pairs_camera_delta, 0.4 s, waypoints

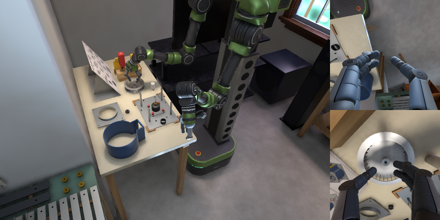R -235 -226 1620, 0 71 71, 99 7 -7, 37, tips 0 -27 145, 12 26 146, -12 26 146. L 106 117 1063, -1 70 71, 18 70 -69, 25, tips 0 22 146, 12 -20 147, -12 -20 147. Base. Camera 1867, 1 -70 -71

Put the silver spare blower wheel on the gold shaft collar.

R: position x=+0 y=+35 z=+37 rotation rx=+0.6 ry=+0.1 rz=+0.0 grip=-1 thumb thumb_x=+0 thumb_y=+1 thumb_z=+0 index index_x=+0 index_y=+0 index_z=+0 middle middle_x=+0 middle_y=+0 middle_z=+0 | L: position x=+0 y=+0 z=+0 grip=+1 thumb thumb_x=+0 thumb_y=+1 thumb_z=+0 index index_x=+0 index_y=+0 index_z=+0 middle middle_x=+0 middle_y=-1 middle_z=+0 | base forward=+0 left=+0 turn_left=+0.0
